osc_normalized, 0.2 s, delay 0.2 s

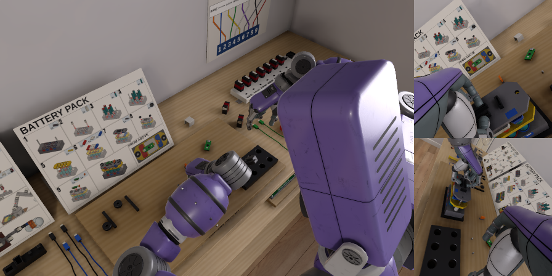R 485 -303 184, 0 0 -100, 47 88 0, 39, tips 15 10 124, 15 84 125, 6 43 74, -10 40 66. L 480 -44 117, 3 -1 -100, -100 0 -3, 8, tips 18 -30 106, 18 -63 108, 6 -45 63, -10 -43 56. Base. Camera 108 333 889, 47 -49 -73, -70 -71 3

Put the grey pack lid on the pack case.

[0.000, 0.000, 0.000, 0.000, 0.000, 0.000, 0.19, 0.000, 0.000, 0.000, 0.000, 0.000, 0.000, 0.000, 0.000, 0.000, 0.000, 0.000, 0.000, 0.003, -0.001, -0.030, 0.000, 0.000, 0.000, 1.00, 0.000, 0.000, 0.000, 0.000, 0.000, 0.000, 0.000, 0.000, 0.000, 0.000, 0.000, 0.000, 0.000, 0.000, 0.000]
